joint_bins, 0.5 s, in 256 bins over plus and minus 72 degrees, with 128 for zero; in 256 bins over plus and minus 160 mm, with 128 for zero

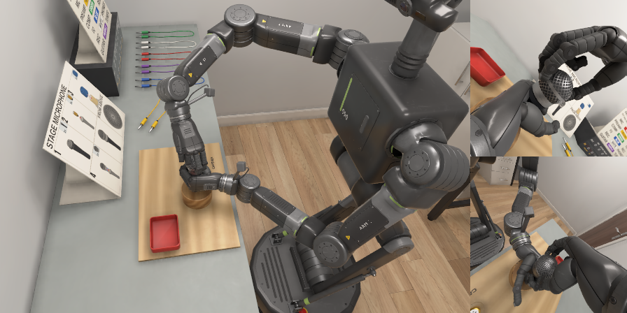R joints 94 30 -107 77 -47 62 106, 482 -79 185, 0 0 -100, -28 96 0, 47, tips 16 17 124, 24 79 125, 6 79 125, -9 40 63, -21 39 57. L joints 21 2 -56 77 99 31 12, 515 -132 129, 50 -86 6, -86 -50 0, 7, tips 15 -16 124, 17 -38 88, 5 -38 71, -10 -34 65, -20 -32 64. Torso joints 374. Base. Camera 525 587 951, -16 -65 -74, -98 18 5

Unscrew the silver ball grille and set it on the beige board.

123 93 131 81 119 195 40 86 128 129 128 128 126 128 128 126 127 127 128 125 128 128 127 128 128 128 128 128 128 128 22 128 128 128 128 128 128 128 128 128 128 128 128 128 128 128 128 128 128 128
